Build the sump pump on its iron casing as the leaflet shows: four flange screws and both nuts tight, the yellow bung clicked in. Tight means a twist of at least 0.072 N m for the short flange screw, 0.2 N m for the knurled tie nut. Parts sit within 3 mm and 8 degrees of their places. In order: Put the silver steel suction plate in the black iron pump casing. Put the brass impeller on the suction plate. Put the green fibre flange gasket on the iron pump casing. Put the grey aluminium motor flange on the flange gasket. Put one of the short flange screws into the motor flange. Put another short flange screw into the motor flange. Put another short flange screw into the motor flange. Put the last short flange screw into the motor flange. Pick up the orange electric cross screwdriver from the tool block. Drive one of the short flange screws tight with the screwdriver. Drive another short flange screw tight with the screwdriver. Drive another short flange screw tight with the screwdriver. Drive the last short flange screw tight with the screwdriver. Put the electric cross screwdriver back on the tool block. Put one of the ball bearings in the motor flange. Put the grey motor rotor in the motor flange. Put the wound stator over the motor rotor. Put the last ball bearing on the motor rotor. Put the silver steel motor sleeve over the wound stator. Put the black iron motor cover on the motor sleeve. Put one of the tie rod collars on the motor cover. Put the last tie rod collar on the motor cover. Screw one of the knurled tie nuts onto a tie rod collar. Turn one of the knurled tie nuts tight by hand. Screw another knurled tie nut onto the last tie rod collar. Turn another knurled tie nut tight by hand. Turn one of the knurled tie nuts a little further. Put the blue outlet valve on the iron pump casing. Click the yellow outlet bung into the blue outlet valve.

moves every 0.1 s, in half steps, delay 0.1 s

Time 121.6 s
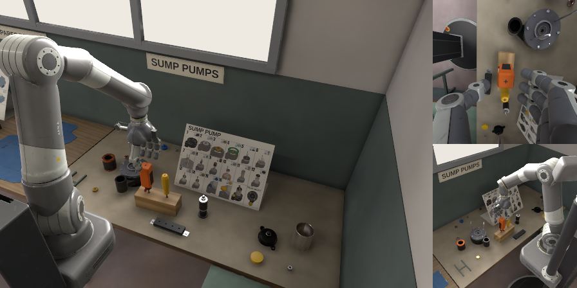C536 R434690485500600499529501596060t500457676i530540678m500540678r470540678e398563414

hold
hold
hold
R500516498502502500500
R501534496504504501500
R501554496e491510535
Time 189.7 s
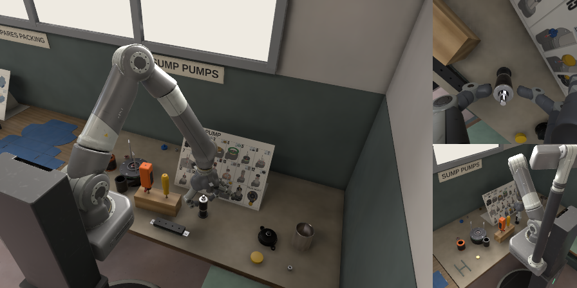C536 R494736472500600500588500547046t500464658i530625657m500533660r470624657e440584468

hold
R500500500t500504500m500495500
hold
Rm500495500
Rt500506500m500495500
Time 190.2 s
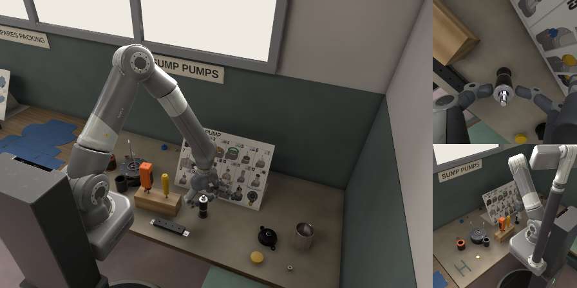C536 R494736472500600500588500547038t500467658i530625657m500529660r470624657e440584467

Rm500495500
Rt500500499m500495500
Rt500501499m500497499
Rt500505497i500495505m500490495r500496504
Rt500511496i500493506m500484492r500493506
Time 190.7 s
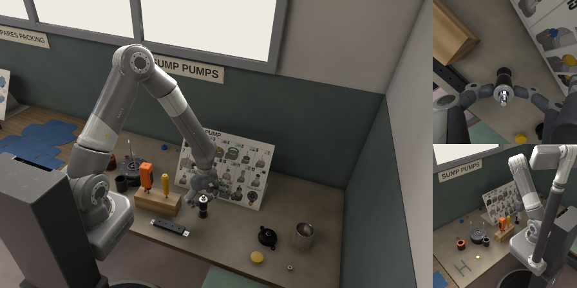C536 R494736472500600500588500547032t500469658i530624657m500524660r470624657e440584467

Rt500512495i500493506m500483491r500493506
Rt500513495i500492506m500482492r500492506
Rt500513495i500492506r500492506
Ri500492506m500482491r500492506
Ri500492505m500481491r500492505
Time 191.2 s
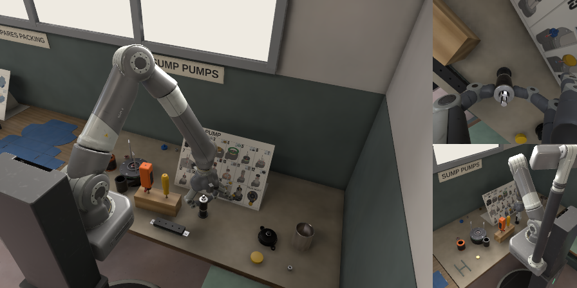C536 R494736472500600500588500547029t500471658i530612667m500524660r470612667e440584467

Ri500492505r500492505
R500492500i500493504r500492505
R500480500i500493504r500492505
R500464500
R500452500i500495502
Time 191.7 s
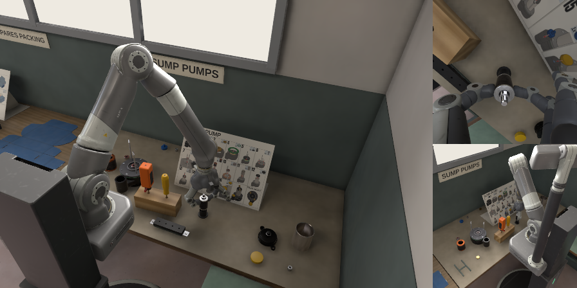C536 R494732472500600500588500547029t500471658i530601674m500524660r470600674e437582466

R495436505
R485424513i500497501e443466477
R468420530i500497501
R445424552
R430432568
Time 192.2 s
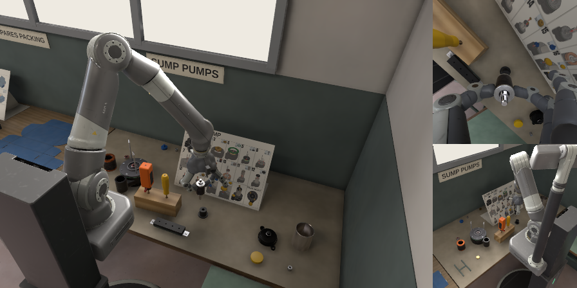C536 R487712478501600500588499547029t500471658i530596676m500524660r470599675e421572458

R420444576
R415456577
R413464577
R410468576
R408474575
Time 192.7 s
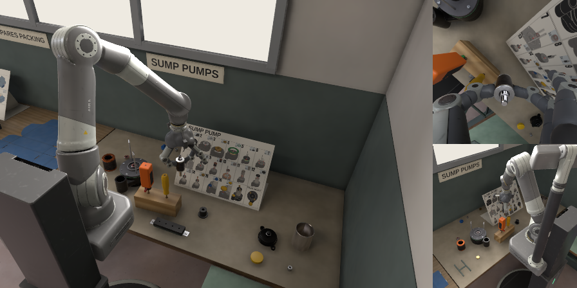C536 R463701499501600500588499547029t500471658i530595676m500524660r470599675e405567451

R406480575e455502501
R404486571502498500500e452506505
R401490568e456508506
R398496563500500500500e460510508
R395506557e457512510
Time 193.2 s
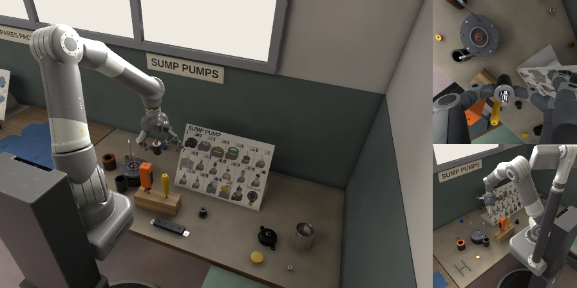C536 R436698519502600500588499547029t500471658i530595676m500524660r470599675e392569452

R395518548502500498500
R402526534
R419534519
R443540509
R471544502
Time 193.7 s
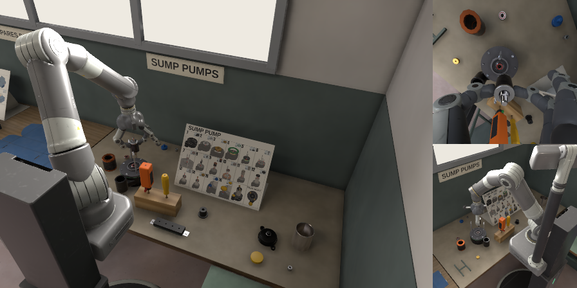C536 R412707527503600500588497547029t500471658i530595676m500524660r470599675e381574457

R490540498
R500532498
R502520498
hold
R500498498
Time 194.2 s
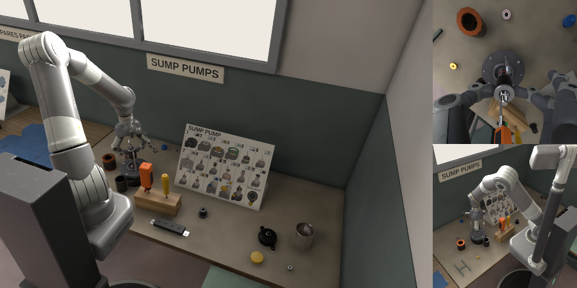C536 R410715527503600501588497547029t500471658i530595676m500524660r470599675e380577461

hold
hold
hold
R500500498
R500504498500500502500
R500506498
